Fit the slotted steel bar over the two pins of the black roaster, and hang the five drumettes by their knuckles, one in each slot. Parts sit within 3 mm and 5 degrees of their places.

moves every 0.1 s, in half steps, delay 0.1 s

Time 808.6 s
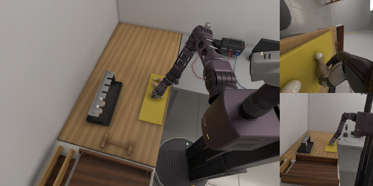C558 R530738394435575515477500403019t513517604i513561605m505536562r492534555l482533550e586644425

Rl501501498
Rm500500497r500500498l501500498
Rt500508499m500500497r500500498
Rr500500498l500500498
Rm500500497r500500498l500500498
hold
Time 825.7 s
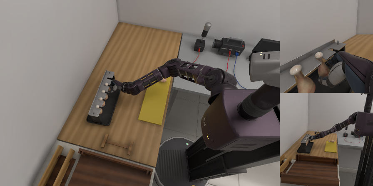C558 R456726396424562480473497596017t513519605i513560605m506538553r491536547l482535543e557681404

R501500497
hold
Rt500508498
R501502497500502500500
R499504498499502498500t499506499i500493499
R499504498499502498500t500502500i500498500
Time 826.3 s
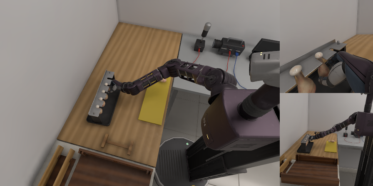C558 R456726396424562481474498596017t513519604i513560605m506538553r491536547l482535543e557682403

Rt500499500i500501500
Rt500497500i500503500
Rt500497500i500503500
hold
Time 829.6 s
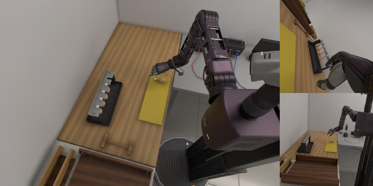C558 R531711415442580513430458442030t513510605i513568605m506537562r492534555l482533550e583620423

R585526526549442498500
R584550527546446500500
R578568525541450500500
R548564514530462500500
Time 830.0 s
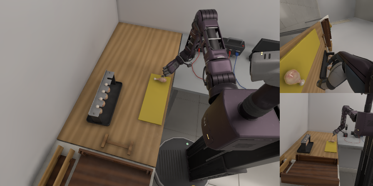C558 R547715420437576515457482412030t513510605i513568605m506537562r492534555l482533550e582621423

R514544503518478501500
R498522496509492501500
hold
hold
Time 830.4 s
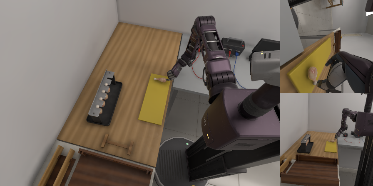C558 R555727423433573514479500402030t513510605i513568605m506537562r492534555l482533550e584629424

hold
hold
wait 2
R497498497
hold
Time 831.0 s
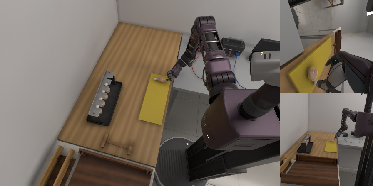C558 R555727423433573515479500402030t513510605i513568605m506537562r492534555l482533550e584628424

hold
R499500498
hold
R494508501
R484524503
R480536504500498500500
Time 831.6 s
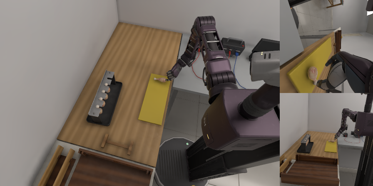C558 R554727423433573515479500402030t513510605i513568605m506537562r492534555l482533550e584629425

R486540502
R491534499500500500500
R497530497
R499520498
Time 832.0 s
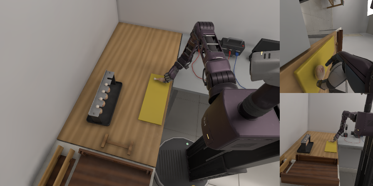C558 R551735424433573514480500402030t513510605i513568605m506537562r492534555l482533550e586637425

hold
hold
Rt500506500i500495500
hold
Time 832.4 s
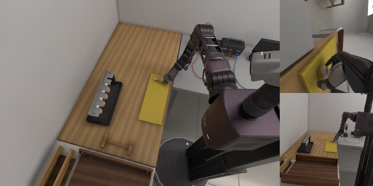C558 R551738424433573514480500402030t513510605i513568605m506537562r492534555l482533550e586640425

Rt500506500i500495500
Rt500505500i500495500
Rt500504500i500495500
Rt500504500i500495500
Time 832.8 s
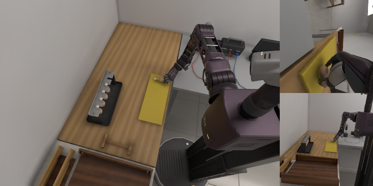C558 R551738424433573514480500402020t513517605i513562605m506537562r492534555l482533550e586640425

Rt500503499i500497499
Rt501508498i501493498m500500498r500500498l500500498
Rt501509498i501492498m500500497
Ri501491498r500500497
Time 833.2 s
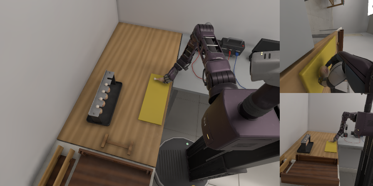C558 R551738424433573514480500402018t513518604i513561605m506537562r492534554l482533549e586640425

Rt500508499m500500497l501500498
Rm500500497r500500498
Rr500500498l501500498
R499496498m500500497r500500498l500500498
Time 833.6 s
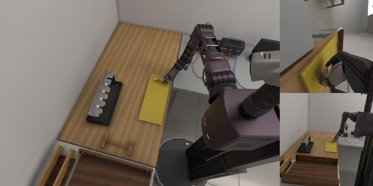C558 R551738424433573514480500402018t513518604i513560605m506537558r492534552l483533547e586640425

R499476498
R499452498m500500498r500500498l500500498
R496438495499502507500m500500498r500500498
R487430490499504518500
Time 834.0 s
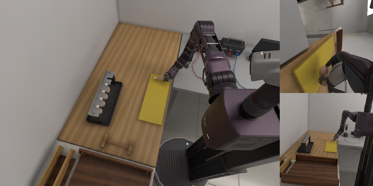C558 R551731424433573514479500402018t513518604i513560605m506537555r492534550l482533545e585635425

R460422478498506536500
R428420466495510550500m500501498r500501499l500501499
R404434459495512559500
R390456458499512557500
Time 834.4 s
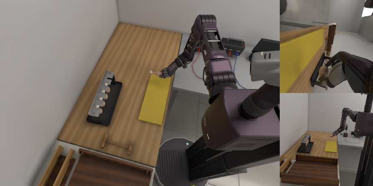C558 R540715419416552517475491404018t513518604i513560605m506538553r492534548l482534544e584627424

R380482460501512548500
R376504464502510534500r500501499l500501499
R371508464504506520500
R372500466507502506500
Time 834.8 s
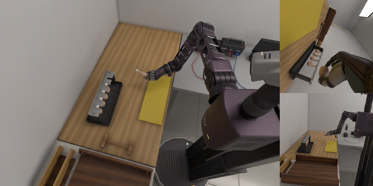C558 R515711412406524524471483406018t513518604i513560605m506538552r492535547l482535543e585638425

R375488469509498492500
R380480469511496480500
R388484472510496474500
R402494479509496475500
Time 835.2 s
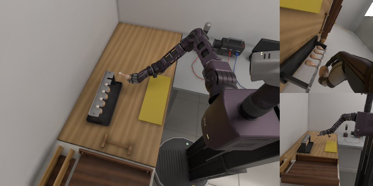C558 R489709405407529524472491404018t513518604i513560605m506538552r492535547l482535542e583648424

R432512490507498480500
R462524499507498486500
R489520500
R499506498501500497500
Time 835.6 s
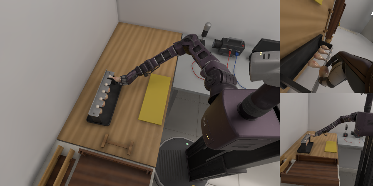C558 R476712404411539524474499403018t513518604i513560605m506538552r492535547l482535542e576655422

hold
hold
hold
hold
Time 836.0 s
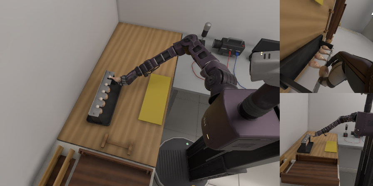C558 R477712404411540524474499404018t513518604i513560605m506538552r492535547l482535542e575656422

R502500499
R504500498
Rt501509498r499501500
hold
hold
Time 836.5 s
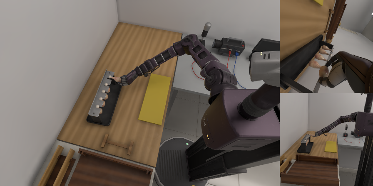C558 R477712404411540524474499404018t513518604i513560605m506538552r492536547l482535542e575655422

R499514498501500502500
R497528497502498504500
R490534498502498506500
R485532500504500509500
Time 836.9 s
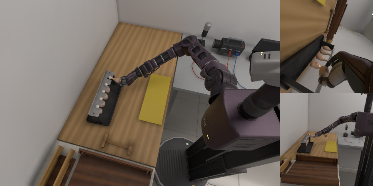C558 R477715404411539524474499403018t513519604i513560605m506538552r491536547l482535542e575658421

R479530502505500511500
R474526505504500514500
R469522505504500514500
R469520505503500512500
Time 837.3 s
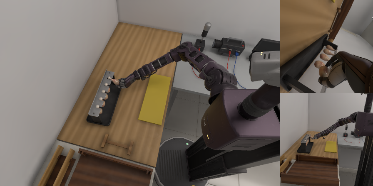C558 R472721405408531524475500403018t513519604i513560605m506538552r491536547l482535542e571666418

R467520505504502509500
R467518505503502507500
R467516505e457512477
R466512508501500502500e451504478
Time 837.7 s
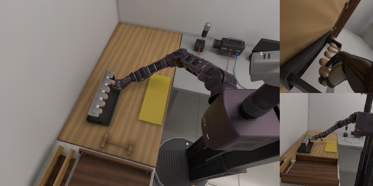C558 R465726407406523525474500403018t513519604i513560605m506538552r491536547l482535542e564673413

R466506508e454502479
R466502508e457502477
R472500506e462502477
R477500503e470502480
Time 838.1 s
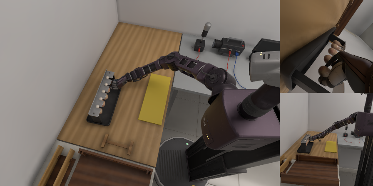C558 R458728409406522525474500403017t513519604i513560605m506538552r491536547l482535542e554674408

R487498501
R497498499500500500500
R510496498500494500500
R520496496500486500500
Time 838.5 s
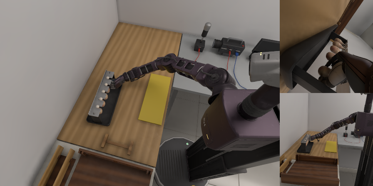C558 R455728409406522525474500403017t514520604i513560605m506538552r491536547l482535542e550674405

R524496496500486500500
R523498497499488498500
hold
hold
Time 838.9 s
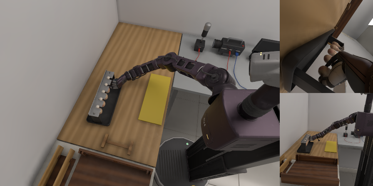C558 R458728408404523516483500401016t513520604i513560605m506538552r491536547l482535542e551673407

hold
hold
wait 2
R502496499
hold
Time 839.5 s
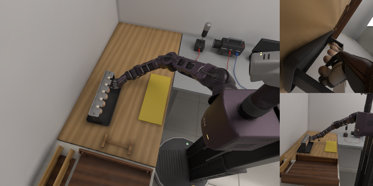C558 R459728408404523515484500401016t513520604i513560605m506538552r491536547l482535542e551673407

hold
R502498499498500501500e489498496
R499500498496500500500e485498491
R499502498e488502492
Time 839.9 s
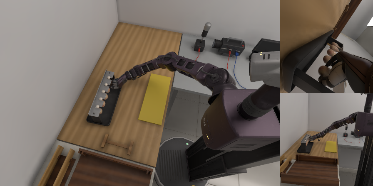C558 R459728408404523515484499401016t513520604i513560605m506538552r491536547l482535542e551672407

R499504498497500499500t500505499i501493499e490504491
Rt500502500i500498500
Rt500499500i500501500
R502500499t501497500i500503500
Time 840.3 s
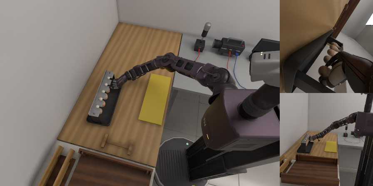C558 R458728408404524515484497401017t513520604i513560605m506538552r491536547l482535542e549672405

hold
hold
hold
Rt501496500
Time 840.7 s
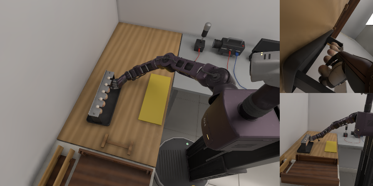C558 R458728408404524515484497401018t513520604i513564605m506538552r491536547l482535542e549672405

R506500499
R523500497t501495501
R543498494
R559490490t500495501i500499500
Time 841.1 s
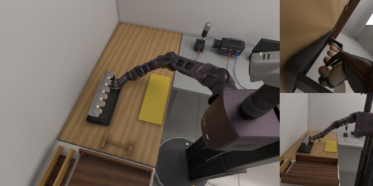C558 R461729408404524515484497401020t514518604i513564605m506538552r491536547l482535542e551672407

R566480487m500499502r500500501l500500501
R562460486t499499500m500499506r500500503l500498504
R555446487i499501500m500499507r500499504l500499503
R542452491m500499506r500498506l501498505
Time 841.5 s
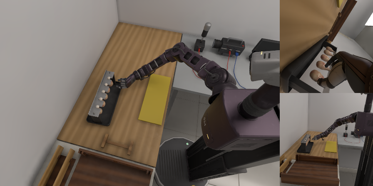C558 R474723406404524516483497401023t513514605i513563605m506537556r491536549l481534545e563664416

R527468493i500501500m500500505
R513484494l501499503
Rr500500502
Rl500500501
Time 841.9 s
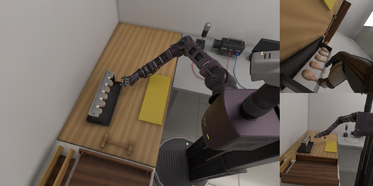C558 R479717405404524515484497401023t513514605i513564605m506537562r491534554l482533549e570657420

Rl500500501
hold
hold
R483522501506494508500t500498500i500502500
R468546503512490512500
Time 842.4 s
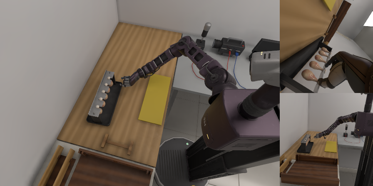C558 R478717406404523515484497401023t513514605i513564605m506537562r491534555l482532550e570657420

R461550501507498501500
R466540502500506489500
R482520499497508488500
R496506500
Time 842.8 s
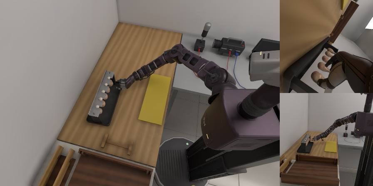C558 R471727406404523514485500401026t513513605i513566605m506537562r491534555l482532550e562666415

hold
hold
hold
hold
hold
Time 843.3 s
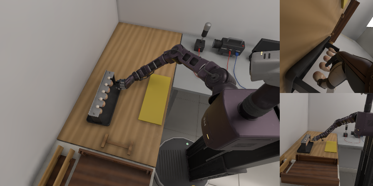C558 R471727407404524515484500401026t513513605i513566605m506537562r491534555l482532550e561666414

R500500496
hold
hold
hold
R489502500
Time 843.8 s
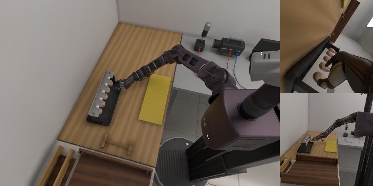C558 R471728406404524516484500401026t513513605i513566605m506537562r491534555l482532550e561666414

R475504502499498503500
R470504502
R472502501500500500500
R475500502
